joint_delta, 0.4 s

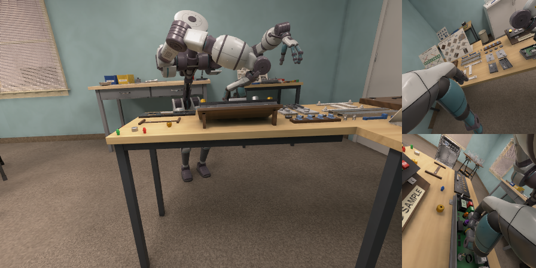R joints 139 0 -119 73 -55 109 17, 690 63 790, -9 -8 -99, -66 -74 12, 0, tips 24 44 134, 27 69 136, 9 55 79. L joints 107 110 -54 121 95 -66 16, 520 572 1019, 0 0 -100, -100 0 0, 119, tips 22 14 152, 30 -130 154, 6 -130 154. Torso joints 271. Base. Camera 1595 -401 969, -91 27 -31, 30 95 -5

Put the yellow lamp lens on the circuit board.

R498500499499498498500500t501507497i502493497m500500500 B500500500
